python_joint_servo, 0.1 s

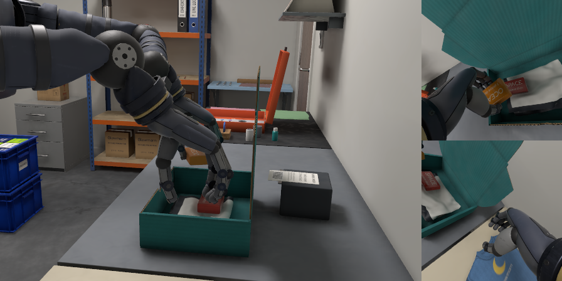R joints 74 55 -79 95 70 -53 18, 611 -251 161, 0 0 -100, 91 41 0, 40, tips 15 19 124, 21 74 126, 4 75 125, -12 75 121, -27 77 109. L joints 81 28 -97 101 43 -84 97, 570 89 123, -1 0 -100, -96 -29 1, 47, tips 15 -14 124, 21 -76 125, 4 -76 125, -13 -74 121, -28 -72 109. Torso joints 719. Base. Camera 708 -820 386, -12 96 -24, 99 13 3
right.servo_j([1.286, 0.967, -1.371, 1.656, 1.219, -0.923, 0.312])
right.gripper.move(0.040)
right.move_thumb(0.015, 0.019, 0.124)
right.move_index(0.021, 0.074, 0.126)
right.move_middle(0.004, 0.075, 0.125)
right.move_ring(-0.012, 0.075, 0.121)
right.move_little(-0.027, 0.077, 0.109)
left.servo_j([1.418, 0.489, -1.690, 1.771, 0.753, -1.460, 1.685])
left.gripper.move(0.047)
left.move_thumb(0.015, -0.014, 0.124)
left.move_index(0.021, -0.076, 0.125)
left.move_middle(0.004, -0.076, 0.125)
left.move_ring(-0.013, -0.074, 0.121)
left.move_little(-0.028, -0.072, 0.109)
torso.move(0.719)
base.move(0.000, 0.000, 0.000)

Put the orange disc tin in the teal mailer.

right.servo_j([1.286, 0.967, -1.371, 1.655, 1.220, -0.922, 0.311])
right.move_ring(-0.013, 0.074, 0.122)
left.servo_j([1.433, 0.373, -1.702, 1.667, 0.767, -1.387, 1.600])
left.gripper.move(0.032)
left.move_thumb(0.015, -0.033, 0.121)
left.move_index(0.021, -0.066, 0.123)
left.move_middle(0.004, -0.070, 0.124)
left.move_ring(-0.012, -0.071, 0.121)
